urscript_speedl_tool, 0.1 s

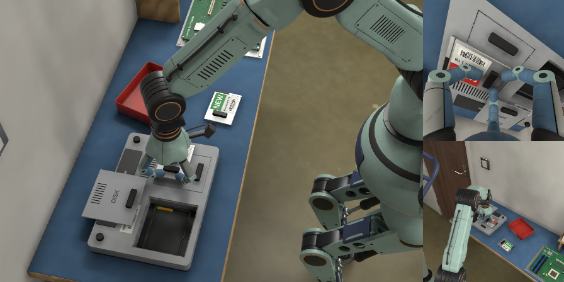R -90 1012 676, 1 100 0, -22 0 -98, 34, tips 0 -29 132, 20 12 132, -19 12 132. Base. Camera 1052, 0 80 60, 100 0 0

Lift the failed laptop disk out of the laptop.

speedl(in_tool([0.008, -0.013, -0.061, 0.00, 0.00, 0.00]), a=5)
rq_move(193)
set_thumb([0.000, 0.021, 0.001])
set_index([0.022, 0.013, 0.003])
set_middle([-0.014, 0.010, -0.003])
set_base([0.000, 0.000, 0.00])
